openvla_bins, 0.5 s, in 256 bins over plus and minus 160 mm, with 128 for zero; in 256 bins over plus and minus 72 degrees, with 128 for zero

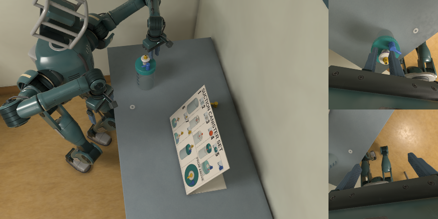R -252 4 1354, -4 54 84, -50 72 -48, 110. L -51 -270 1638, -6 52 85, -76 53 -38, 26. Base. Camera 1502, 4 -54 -84

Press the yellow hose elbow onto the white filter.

128 128 128 128 128 128 255 132 129 128 128 126 124 61 130 126 128
